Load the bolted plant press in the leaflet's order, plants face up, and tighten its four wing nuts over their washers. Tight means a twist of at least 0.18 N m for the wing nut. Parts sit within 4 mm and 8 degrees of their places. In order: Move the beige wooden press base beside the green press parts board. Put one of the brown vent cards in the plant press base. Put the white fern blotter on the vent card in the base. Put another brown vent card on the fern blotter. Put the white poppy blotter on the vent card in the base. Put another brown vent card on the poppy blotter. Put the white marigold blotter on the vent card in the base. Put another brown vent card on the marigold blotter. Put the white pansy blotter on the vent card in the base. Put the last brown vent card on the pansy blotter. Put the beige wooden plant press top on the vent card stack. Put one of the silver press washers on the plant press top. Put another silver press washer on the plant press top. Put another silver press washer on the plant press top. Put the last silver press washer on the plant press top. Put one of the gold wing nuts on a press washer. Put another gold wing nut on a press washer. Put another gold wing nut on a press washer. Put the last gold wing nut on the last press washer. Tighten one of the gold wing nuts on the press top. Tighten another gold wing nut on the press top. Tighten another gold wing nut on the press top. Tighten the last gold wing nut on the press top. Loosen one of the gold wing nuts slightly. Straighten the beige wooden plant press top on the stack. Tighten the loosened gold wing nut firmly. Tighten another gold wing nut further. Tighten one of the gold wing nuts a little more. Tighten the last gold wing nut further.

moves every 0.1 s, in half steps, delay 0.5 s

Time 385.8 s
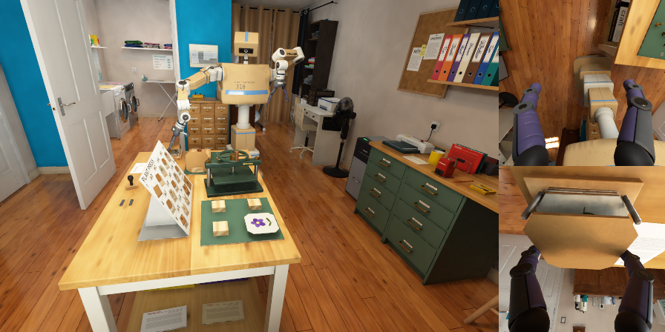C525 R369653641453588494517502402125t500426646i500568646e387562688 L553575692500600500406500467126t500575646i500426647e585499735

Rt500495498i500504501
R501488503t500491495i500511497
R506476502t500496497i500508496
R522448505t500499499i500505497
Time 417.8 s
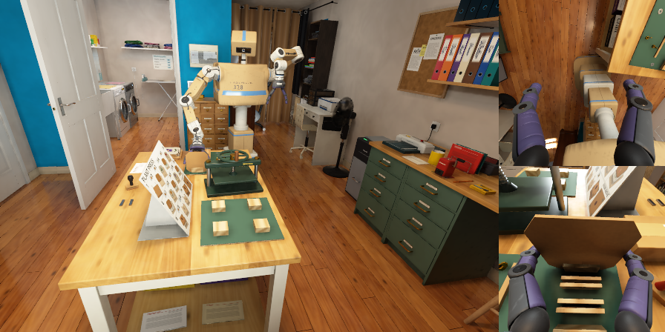C525 R426653581513549414401501485126t500427646i500572646e392585682 L550575678500600500406500466126t500575646i500426647e581499721

Rt500512504
R501490503
R500482504
R498460506499498502500e479494509
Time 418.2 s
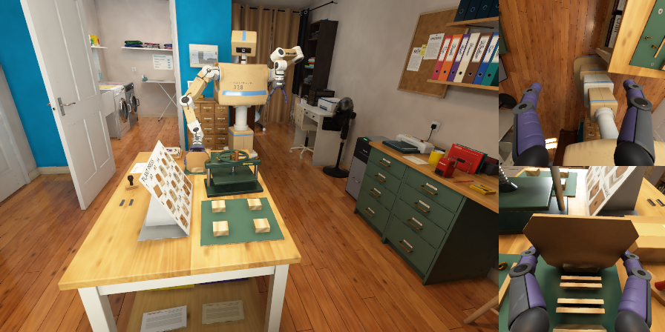C525 R427652581513549414401500485125t500427646i500569647e392585682 L550575678500600500406500466126t500575646i500426647e581499721

R492444510502496505500e463488515
R474436526511486515500e440472521
R458438545521474528500e421446518
R443446559527466539500
R437460563531462545500
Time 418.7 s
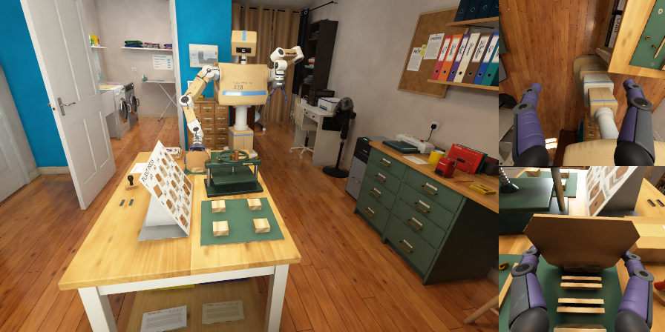C525 R427651581513549414401501485126t500427647i500569646e391585682 L550575678500600500406500466126t500575646i500426647e581499721

R437472563533458546500
R437480565537458547500
R436484567537458547500
R435488569537458547500
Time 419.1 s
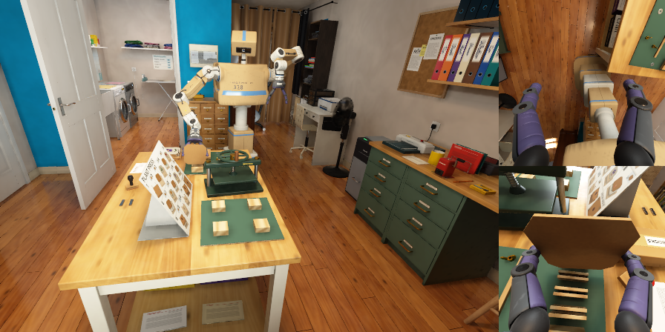C525 R422641586515557419403492476126t500427647i500569646e379579686 L550575678500600500406500466126t500575646i500426647e581499721

R438494567537458547500
R439498566537460547500
R438502567538460550500e518486473
R440506566536460549500e520490472
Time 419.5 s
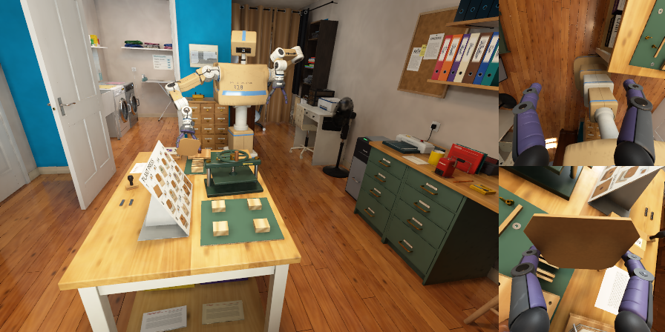C525 R409635599514577438420471447125t500427647i500569646e368564687 L550575678500600500406500466126t500575646i500426647e581499721

R440512568536460549500e521498474
R439518570536460549500e520500478
R439522570535462547500e520496478
R442526567532464543500e520496478
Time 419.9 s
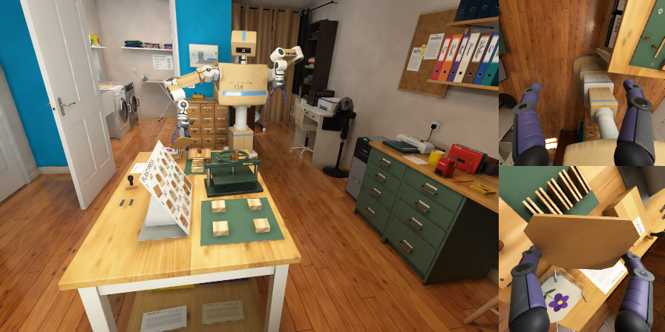C525 R394635614498593463455466417125t500427647i500569646e368556684 L550575678500600500406500466126t500575646i500426647e581499721

R450530559525470538500e518502482
R458530550520476530500e518504483
R470524537515484521500e514504486
R478518528509490515500e511502489
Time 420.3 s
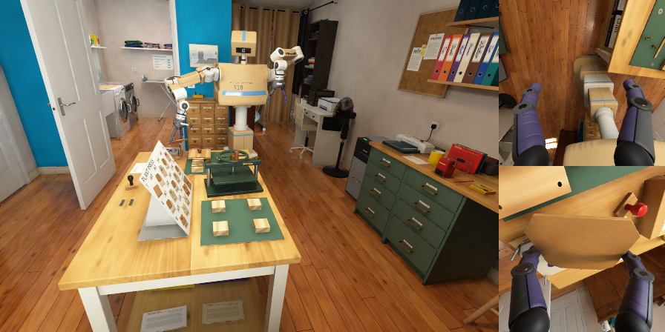C525 R383638626477595479487476404125t500427647i500569646e369555681 L550575678500600500406500466126t500575646i500426647e581499721

R489508517505494509500
hold
hold
hold
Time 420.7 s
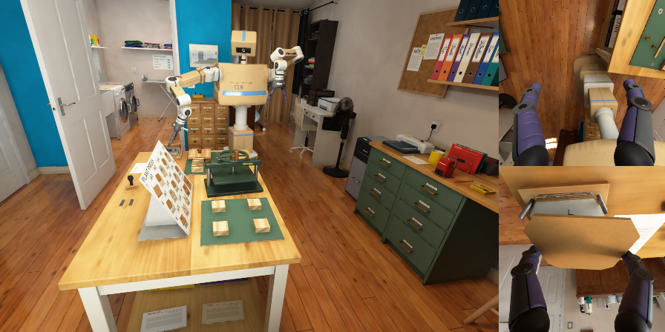C525 R372644638456589489513494401125t500427647i500569646e372554679 L550575678500600500406500466126t500575646i500426647e581499721

hold
R503500503501502498500
R504506502503502497500
R504514502503502497500
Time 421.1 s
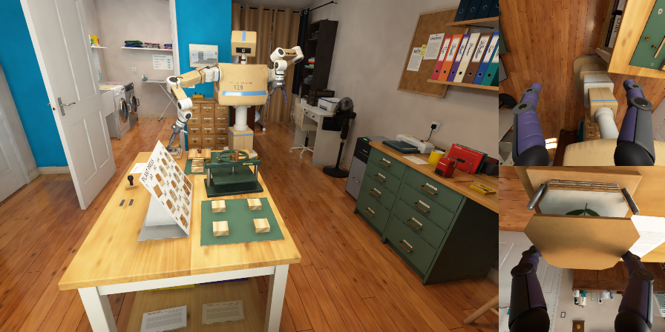C525 R368647641450586491519500402125t500427647i500569646e373555677 L550575678500600500406500466126t500575646i500426647e581499721

R504520502
R503528503
R503534503500500500500
R500534504
R501526503t500510503i500486503
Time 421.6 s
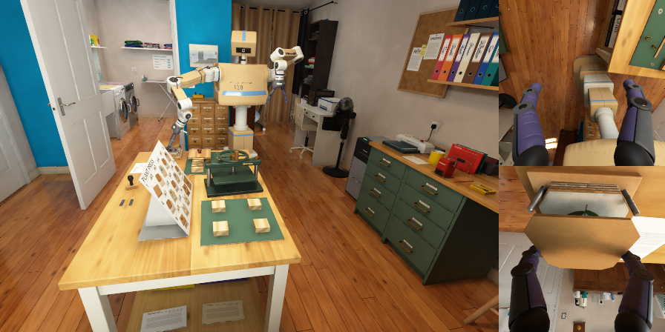C525 R369648641451587492518501402125t500427647i500569646e373555677 L550575678500600500406500466126t500575646i500426647e581499721

R501516503t500503501i500495501
Rt500499500i500501500
Rt500497499i500503501
Rt500495498i500504501
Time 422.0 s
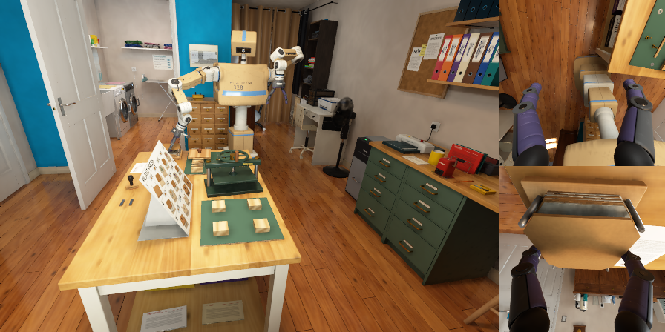C525 R369655641452587494517502401125t500427647i500569646e376559676 L550575678500600500406500466126t500575646i500426647e581499721

Rt500491494i500510496
Rt500495497i500507496
Ri500505497
hold
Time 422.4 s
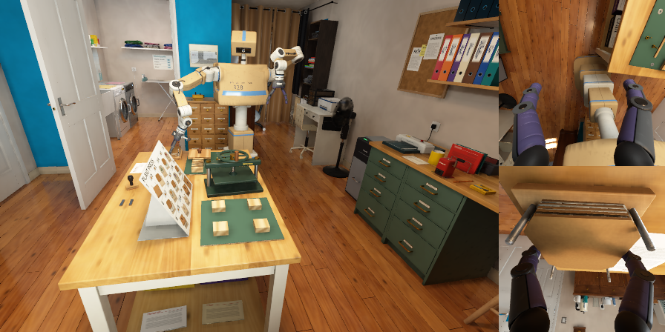C525 R369658641452587493517502401126t500425646i500571646e377560676 L550575678500600500406500466126t500575646i500426647e581499721

hold
hold
hold
hold
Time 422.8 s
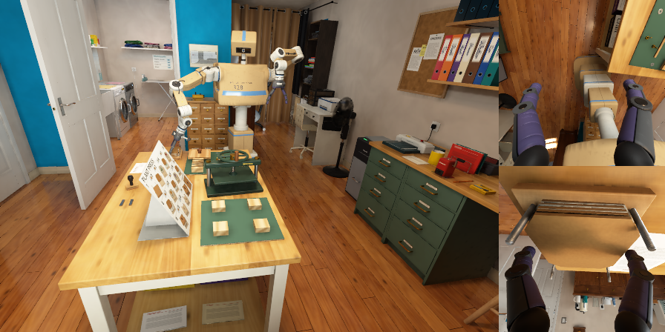C525 R369658641452587493517502401126t500418642i500580643e377560676 L550575678500600500406500466126t500575646i500426647e581499721

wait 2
R501484503
R501468503
R501446503
R501434503e487464499
R501446503e493468497
R501468503e500480494
R500488504
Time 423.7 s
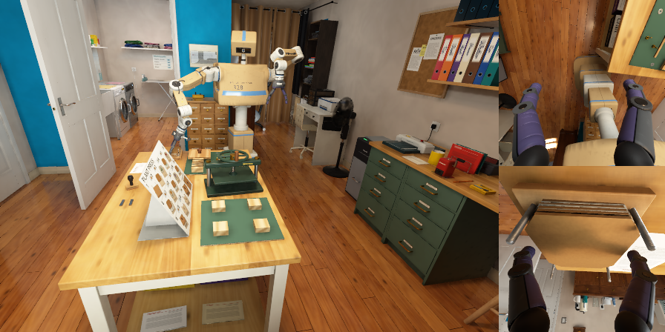C525 R369658641452587493517502401126t500419642i500581643e377560676 L550575678500600500406500466126t500575646i500426647e581499721

R501494503
hold
hold
Rt500501500i500499500
